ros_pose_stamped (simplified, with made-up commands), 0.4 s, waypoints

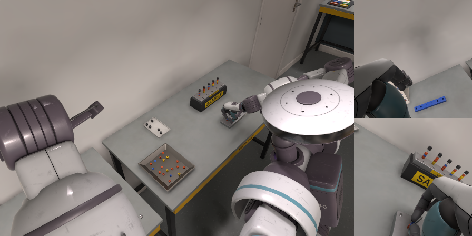R 475 -483 32, 9 -4 -100, 92 -39 10, 0, tips 24 44 134, 27 71 136, 9 55 85. L 502 515 675, 0 0 -100, -100 0 0, 119, tips 21 14 152, 30 -130 154, 6 -130 154. Base. Camera 100 610 1130, 41 -59 -70, -83 -56 -2
right_pose: {position: {x: 0.4748, y: -0.4834, z: 0.0319}, orientation: {x: 0.832, y: 0.553, z: 0.025, w: 0.042}}
right_gripper: {position: 0.0000}
right_thumb: {thumb_x: 0.0239, thumb_y: 0.0441, thumb_z: 0.1336}
right_index: {index_x: 0.0270, index_y: 0.0706, index_z: 0.1362}
right_middle: {middle_x: 0.0087, middle_y: 0.0549, middle_z: 0.0847}
left_pose: {position: {x: 0.5020, y: 0.5153, z: 0.6746}, orientation: {x: -0.707, y: 0.707, z: -0.001, w: 0.001}}
left_gripper: {position: 0.1190}
left_thumb: {thumb_x: 0.0214, thumb_y: 0.0135, thumb_z: 0.1519}
left_index: {index_x: 0.0299, index_y: -0.1296, index_z: 0.1536}
left_middle: {middle_x: 0.0057, middle_y: -0.1301, middle_z: 0.1545}
base: {forward: 0.0000, left: 0.0000, turn_left: 0.000}

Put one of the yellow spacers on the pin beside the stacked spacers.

right_pose: {position: {x: 0.4749, y: -0.4834, z: 0.0320}, orientation: {x: 0.832, y: 0.553, z: 0.025, w: 0.042}}
right_gripper: {position: 0.0033}
right_thumb: {thumb_x: 0.0239, thumb_y: 0.0411, thumb_z: 0.1336}
right_index: {index_x: 0.0265, index_y: 0.0751, index_z: 0.1362}
right_middle: {middle_x: 0.0087, middle_y: 0.0543, middle_z: 0.0914}
base: {forward: -0.0001, left: -0.0001, turn_left: 0.000}
